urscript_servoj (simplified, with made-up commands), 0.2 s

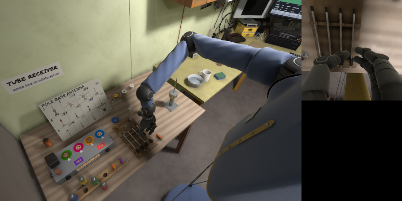R joints 77 27 -107 113 -73 -20 -82, 571 -55 886, 0 0 -100, -23 -97 0, 13, tips 0 -19 176, 15 17 178, -15 17 178. Torso joints 895. Base. Camera 269 427 1837, 35 -57 -74, -81 -58 6
servoj([1.3388, 0.4735, -1.8715, 1.9786, -1.2805, -0.3556, -1.4263])
rq_move(233)
set_thumb([0.000, -0.019, 0.176])
set_index([0.015, 0.017, 0.178])
set_middle([-0.015, 0.017, 0.178])
set_torso([0.895])
set_base([0.000, 0.000, 0.0000])

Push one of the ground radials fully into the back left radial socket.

servoj([1.3208, 0.4696, -1.8966, 1.9480, -1.2420, -0.3725, -1.4635])
set_index([0.015, 0.018, 0.178])
set_middle([-0.015, 0.018, 0.178])
